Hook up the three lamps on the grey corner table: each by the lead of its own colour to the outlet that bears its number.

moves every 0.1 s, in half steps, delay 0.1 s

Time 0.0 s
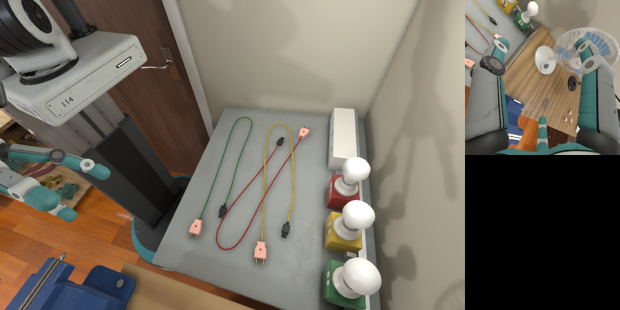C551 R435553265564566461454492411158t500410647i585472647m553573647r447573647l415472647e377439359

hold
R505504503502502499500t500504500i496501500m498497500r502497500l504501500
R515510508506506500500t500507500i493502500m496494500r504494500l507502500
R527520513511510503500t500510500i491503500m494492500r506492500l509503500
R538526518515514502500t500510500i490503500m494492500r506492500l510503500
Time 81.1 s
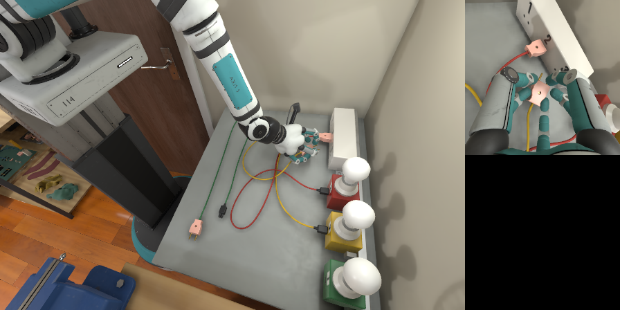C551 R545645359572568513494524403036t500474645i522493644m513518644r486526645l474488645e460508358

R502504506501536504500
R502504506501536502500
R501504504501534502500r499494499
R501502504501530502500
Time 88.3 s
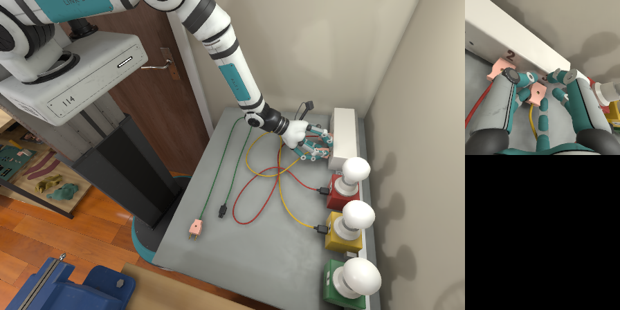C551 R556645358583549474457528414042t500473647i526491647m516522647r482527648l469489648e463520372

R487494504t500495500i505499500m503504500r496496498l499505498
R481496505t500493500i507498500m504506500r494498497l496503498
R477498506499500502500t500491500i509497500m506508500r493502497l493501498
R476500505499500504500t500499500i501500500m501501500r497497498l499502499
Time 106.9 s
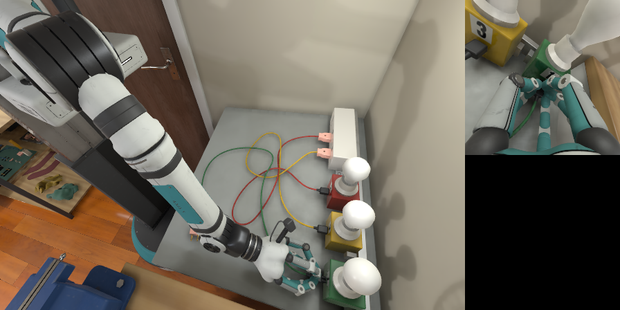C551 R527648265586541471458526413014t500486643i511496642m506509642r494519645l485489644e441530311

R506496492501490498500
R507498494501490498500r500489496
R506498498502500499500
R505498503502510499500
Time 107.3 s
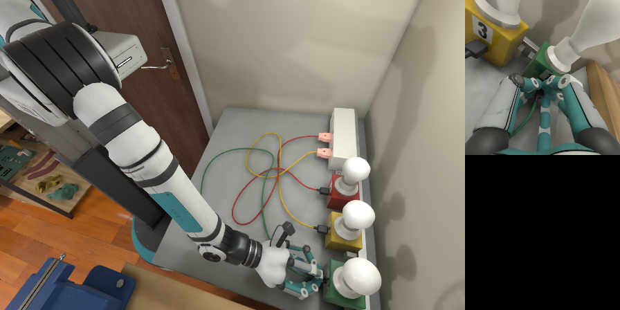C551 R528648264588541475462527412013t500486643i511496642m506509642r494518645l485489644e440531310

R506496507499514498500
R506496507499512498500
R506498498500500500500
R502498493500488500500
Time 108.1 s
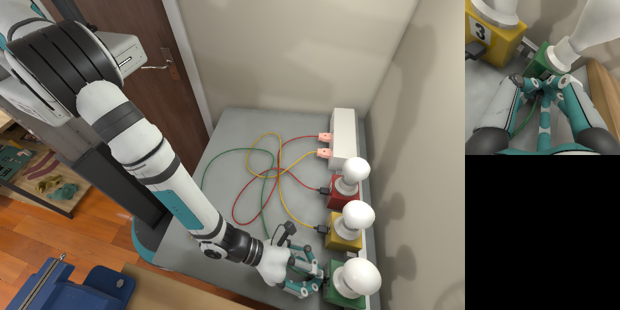C551 R529648264587541474461528412013t500486643i511496642m506509642r495518644l486489644e441531310

hold
R504498499499500498500
hold
hold
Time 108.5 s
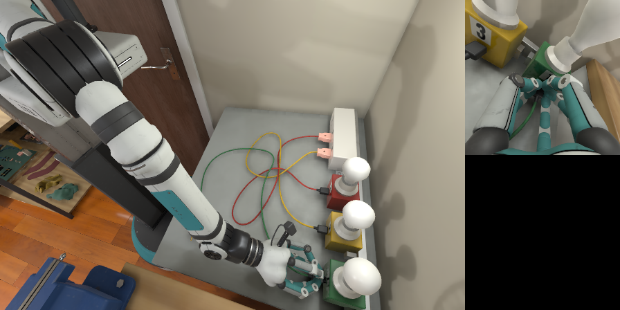C551 R529648264587541474461528412013t500486643i511496642m506509642r495518644l486489644e441531310

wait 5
R504496499
R506492500500500500500t500503498i495502497m497496497r502487494l508510495
R506488500t500505497i492503495m496493495r504484492l511510493
R506488500t500502499i497502498m499497498r502488495l507509496
R504488501499500496500t500495502i506499503m505505503r496495499l499506500
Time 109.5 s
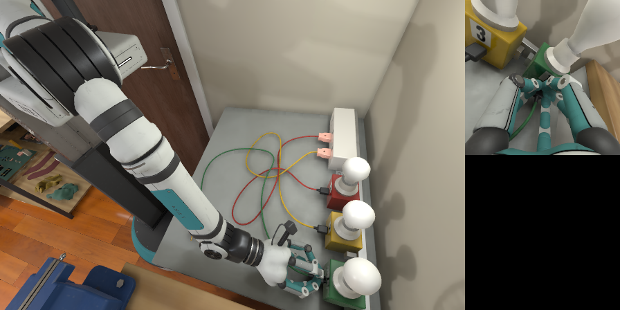C551 R529648264587542474461528412011t500487642i509496641m504508640r495518644l486489643e441530310

R504486501498500494500t500488504i514496506m510512506r491502502l491503503
R502486499498500494500t500491504i512497506m508510506r493500502l494502503
R500490500499500496500t500491502i511497503m507509503r493502501l492502502
R498494501t500497501i505499501m503504501r494499501l495503501
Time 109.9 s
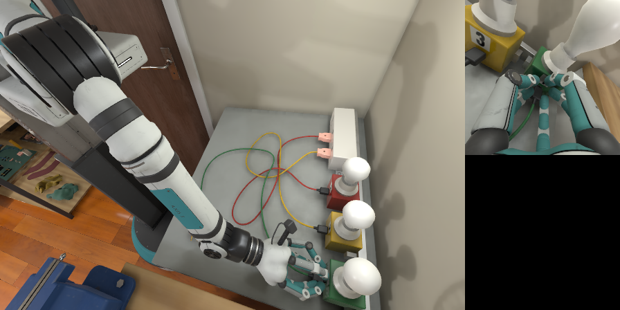C551 R529646264588539474461528412031t500477646i521493646m513518646r487522647l478490647e441529310

R499494502t500495500i506498500m504505500r493502500l492503500
R498492501t500499500i502499500m502502500r495500500l495503500
Rt500496500i505498500m503504500r495502499l493502499
R496494501500502500500t500498500i502499500m501502500r497500499l496502499
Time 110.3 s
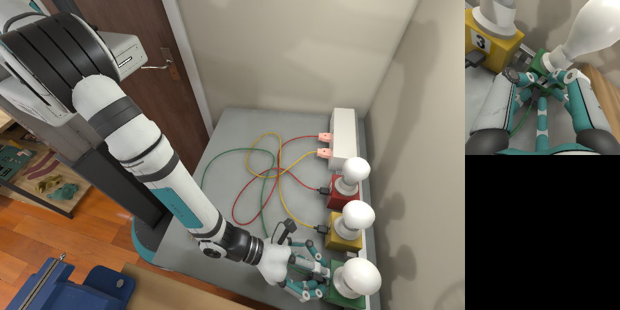C551 R529645264588538474461528412040t500473646i526492646m516522646r481524647l470491647e441529310

R494496502501502502500t500495500i505498500m503504500r496503499l494500499
R492496502501500504500t500498500i502499500m502502500r498502500l497500500
R485502504502500506500t500495500i505499500m503504500r498504500l496498500
R481504505502500506500t500500501i501500500m500500501r502501500l501498500
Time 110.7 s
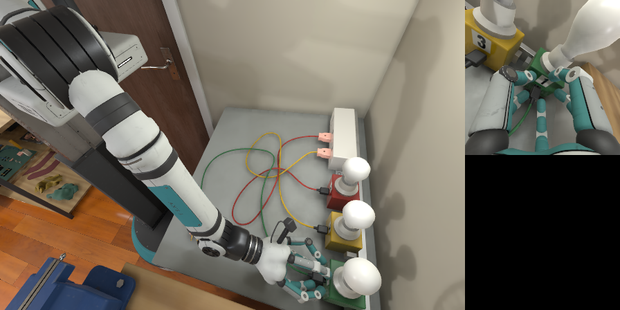C551 R528645265587541473460528413049t500469646i530490646m518525646r478526646l466491646e441527310

R481506505502500508500t500501500m500499500r502501500l501498500
R485506504503500512500t500505498i493502498m496495498r505496498l507500498
R490504503503500510500t500502500i499500500m499499500r501500500l501499500
R495504504502500506500t500504500i497501500m498497500r502498500l503501500
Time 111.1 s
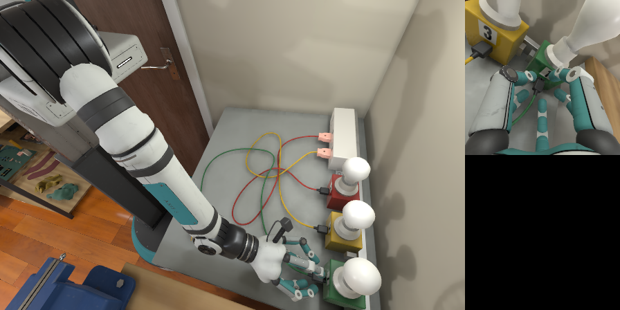C551 R525646265584547474458527413043t500471646i527491645m517523646r481526645l469490646e440524310

R497506503501500504500i498501501m498498501r502498501l505502501
R496504501t500505501i497501501m498497501r503496501l508503501
R496504501t500504500i496501500m497496500r504494500l510503500
R496502501t500505500i495501500m497496500r506492500l505501500
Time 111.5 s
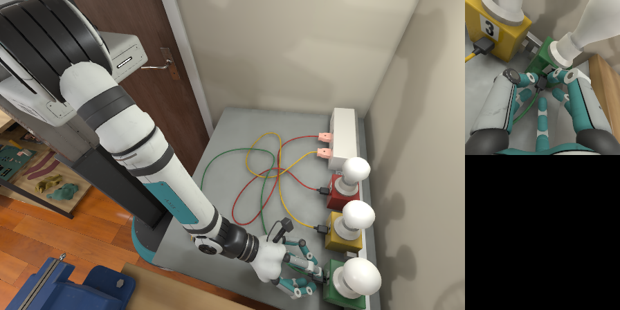C551 R524648266584549474458527413036t500475647i525492647m515521647r484523647l475492647e441524310

R498502501t500506500i495502500m497495500r503496500l505502500
R498502501t500505500i496502500m497496500r503496500l505502500
Ri495502500m497496500r503496500l505502500
Rt500503498i495501498m497496498r503495498l505501498
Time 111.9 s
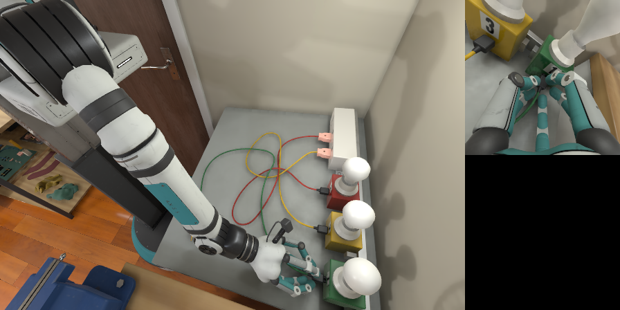C551 R524649266583549474458527413024t500481647i520494647m512516647r488517647l481494647e441525310

Rt500508496i489503494m493491494r507491494l510503494
Rt500500501i499500500m500499500r501499500l501500500
Rt500499502m501501502
R502498499t500499502i501500503m501502503r499500502l500501502
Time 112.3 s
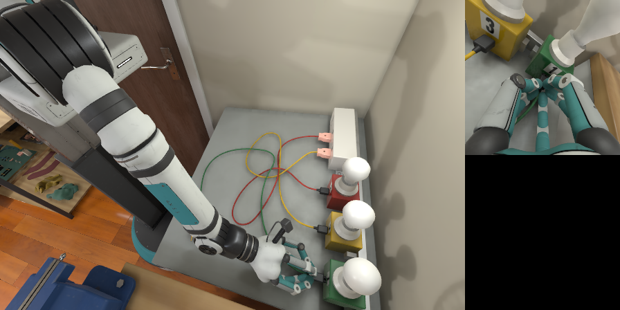C551 R524649266584549474458527413016t500484646i516495645m509512645r491514646l484494646e441525310

R505498496t500501499i500501500m499500500r500499500l501501500
R512496497t500507496i492503495m494492495r505493495l509503495
R515494496t500501500i499500500m499499500r501499500l502501500
R519492493t500502499i497501499m498497498r502496498l505502498
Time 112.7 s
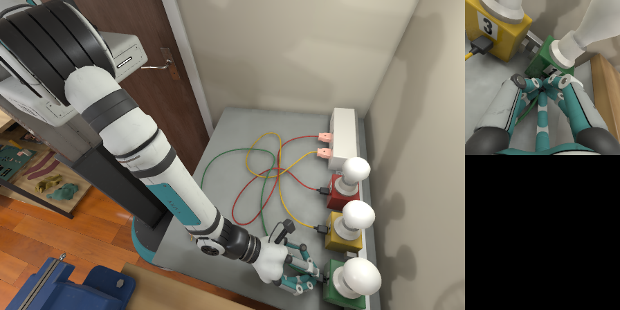C551 R526649265583549474458527413010t500488645i512496644m507510644r492512645l486495645e441526310

R523490487t500502499i497501499m498497498r503495498l505503497
R527488484l507503497
R523490487
R523490487i497501499
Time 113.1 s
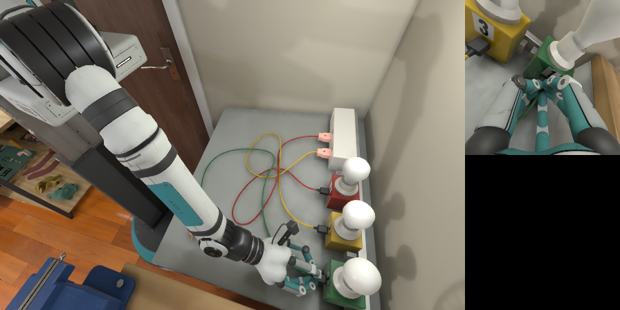C551 R527649265583550475457527414009t500489644i512496644m506509644r491512645l485494645e441526311

R526492489
R528492494t500501500l507503497
R531490498t500495503i504499503m504504503r499501502l499501502
R531490498m505505503r499501502
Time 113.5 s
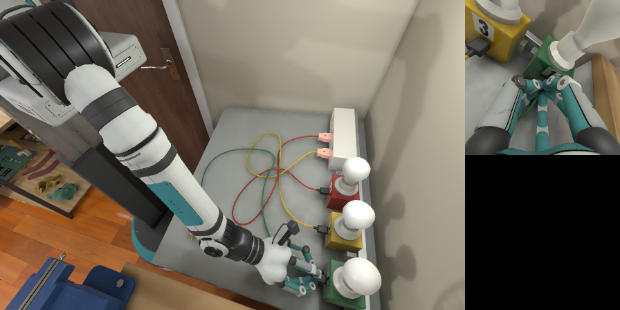C551 R527649265582551475457527414010t500488645i512496645m506510644r491513645l485495645e441526311

Rt500494502i506498502m506506503r498503502l497499502
R525492491498500494500t500496500m503504501r498503502l497498501
R522494490t500498500i502499500m501501500r499501502
R514496492t500496500i504499500m502503500r498504502l496496501
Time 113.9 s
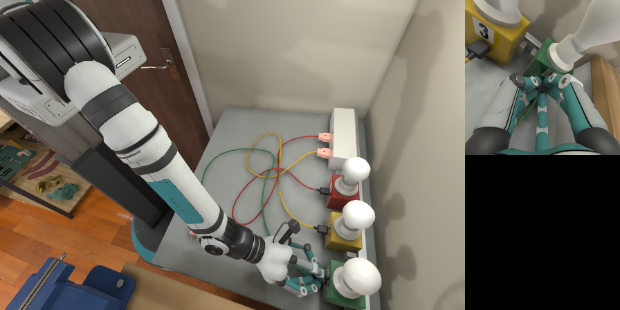C551 R527648265582551474457527414021t500482646i517495647m511515647r487515646l481496646e441526311

R507496496t500498500i502499500m501501500r500503502l498497501
R504496499t500495500i505498500m503504500r498506501l495496501
R502494499t500499500i502499500m501501500r500504501l498497500
R498492501t500496500i504499500m502504500r498506500l495497500
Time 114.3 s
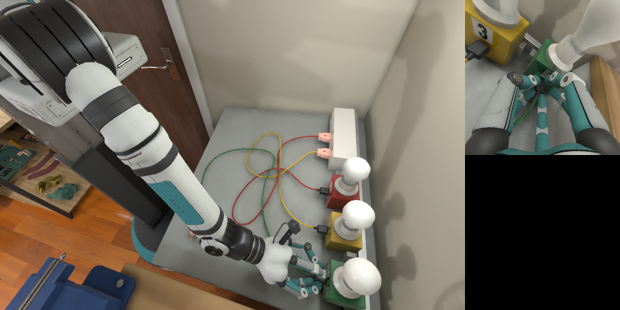C551 R528648265583549474457527414030t500478647i521493647m513517647r485519648l477492647e441525311

R494490502t500499500i502500500m501502500r500503500l500500499
R487490504t500495500i505499500m503504500r498503499l498500499
R481490505t500493500i507498500m504506500r497503499l495500500
R487492504t500490500i510497500m506508500r495505499l492498500
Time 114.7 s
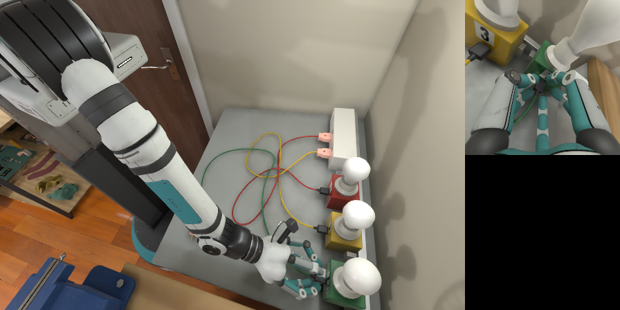C551 R526646265583549474458527414038t500473647i525492646m515521647r484523647l475491646e441523310

Rt500492500i508497500m505507500r496505500l492498500
R498498501t500495500r497504500
hold
R496496501t500499500
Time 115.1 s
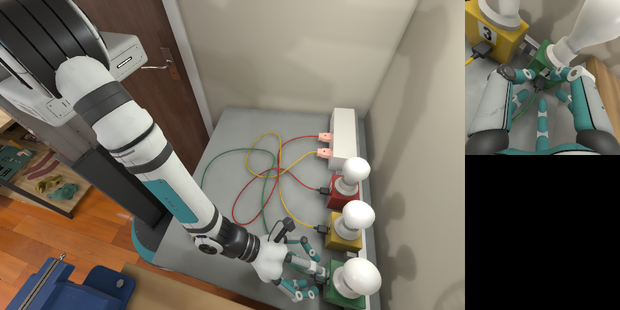C551 R525646265584549474458527414053t500465647i532490646m520528647r480528647l467489646e441523310

R485484506501502502500t500496500i504498500m503504500r498503500l496499500
R472472512501506504500t500493500i507497500m505506500r496506500l493498500
R457468518505516509500t500493500i508498500m505506500r496506500l493498500
R449470525509526516500t500495500m503504500
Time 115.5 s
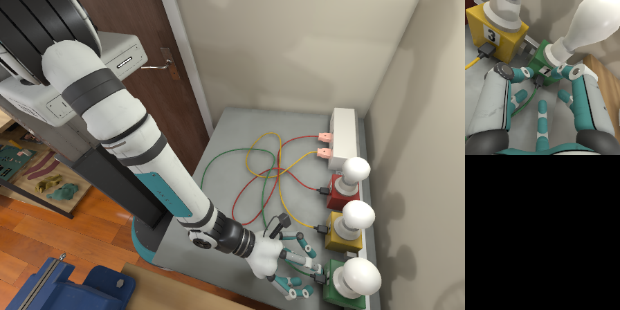C551 R520641267580552470452527417065t500459647i538487647m524533647r477533647l462488647e440514311

R443474528511530518500r498502500
R442478531511530518500
R438484532513532517500
R436486530513534517500
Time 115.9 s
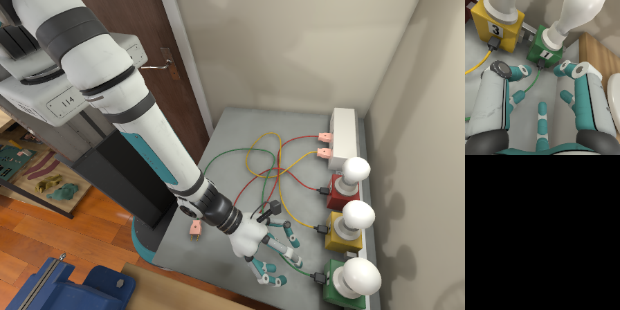C551 R507637273565564459432526432069t500457647i541487647m525534647r475534647l460487647e441500318

R434490533513534515500
R434490533511534511500
R431494534511536509500
R429496536508536508500
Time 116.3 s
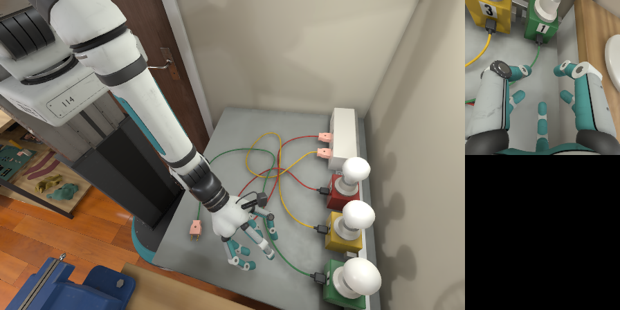C551 R493636280548573451415525453070t500457647i541487647m525535647r475534647l460487647e442491324

R427498537506536507500
R427500537504538505500
R425504537503540503500
R426506539498538501500
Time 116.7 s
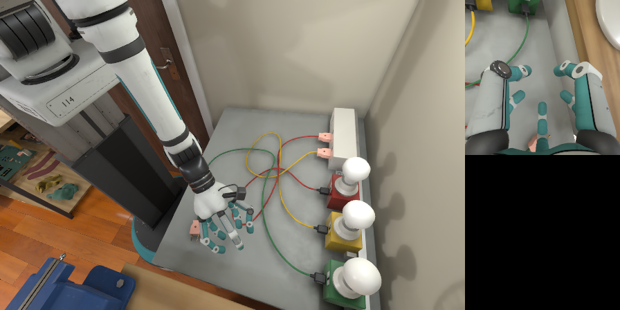C551 R477636288531576443405523479070t500457647i541487647m525535647r475534647l460487647e444488331

R425508537494538500500
R425510537492538500500
R427514537492536500500
R431518536490534501500
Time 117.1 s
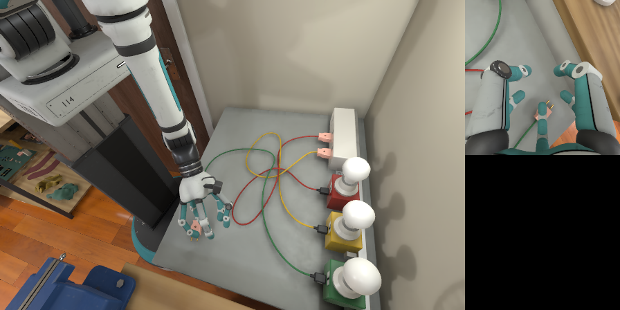C551 R462638296515573433403523503070t500457647i541487647m525535647r475534647l460487647e449491339

R440522531488532501500
R455524523488526501500
R471522514492520502500
R483518507494514502500
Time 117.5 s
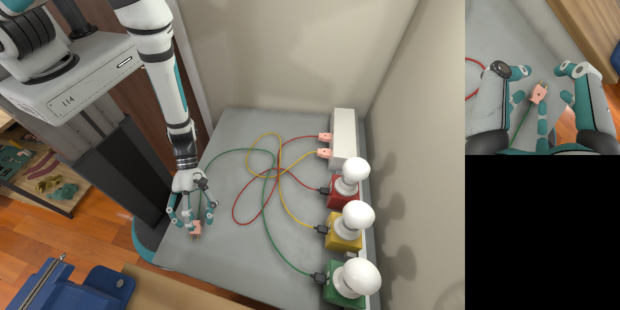C551 R452643301501568426405523521070t500457647i541487647m525535647r475534647l460487647e455499346

R492510502
hold
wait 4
R499500498
hold
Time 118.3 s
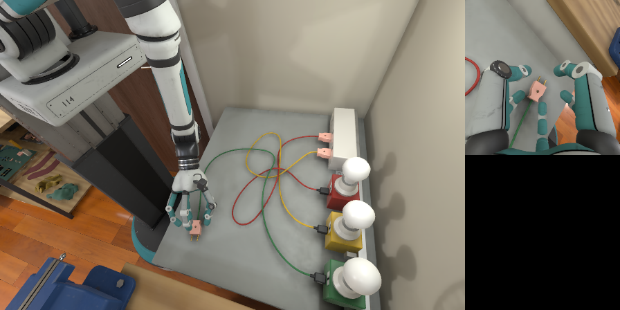C551 R451644301498567425405523523070t500457647i541487647m525535647r475534647l460487647e456501346

hold
hold
R488510487500504500500
R481522476500506500500
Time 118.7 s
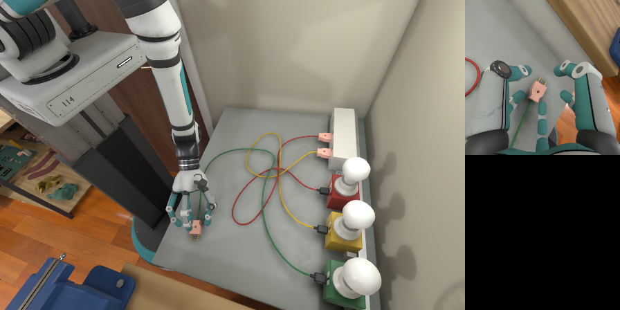C551 R450645300498567425406523524070t500457647i541487647m525535647r475534647l460487647e456502345

R484528480500506500500
R492524492t500502500i498500500m499499500r501498500l502500500
R498514501t500505500i495501500m497496500r503496500l505501500
R499508502t500509500i492502500m495493500r505493500l508503500
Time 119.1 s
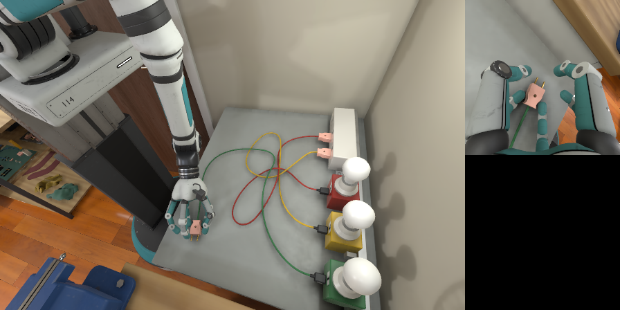C551 R448650298495567426406523526066t500459647i540487647m524534647r476533647l461487647e457507342

Rt500510500i490503500m493491500r507491500l510503500
R498502501t500511500i489504500m493490500r507490500l511504500
R499502502t500510500i489504500m493491500r501498500l502501500
R499504504t500501499i498501498m499498498r501497498l503502498
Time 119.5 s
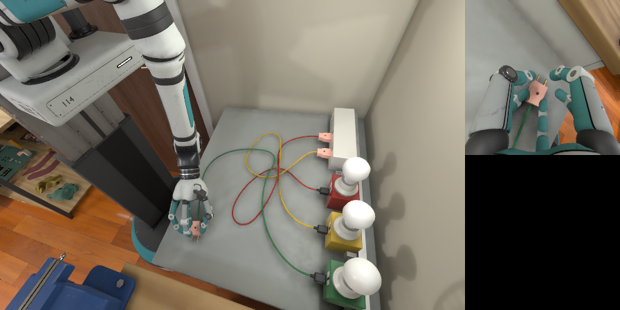C551 R449651298495567425406523526043t500472647i528491647m517523647r482527648l470488647e457508343

Rt500499498i499500497m499499497r502495496l504503497
R496498499t500500498i498500498m499498498r504492497l507504497
R496486499t500506499i494502499m496495499r505490498l509505498
R498474499
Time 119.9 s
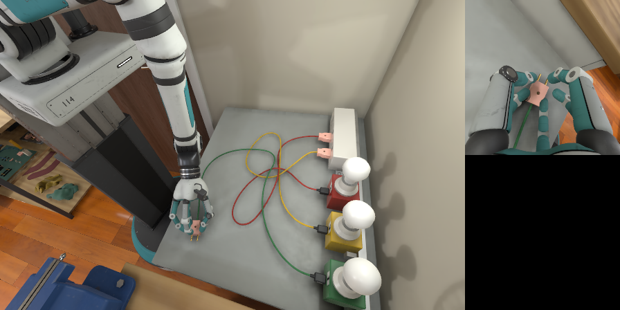C551 R449651298495567425406523526038t500473645i525492644m515520645r486525646l473488646e457507343

R498464501
R498460499
R498472499l505506498
R498488499
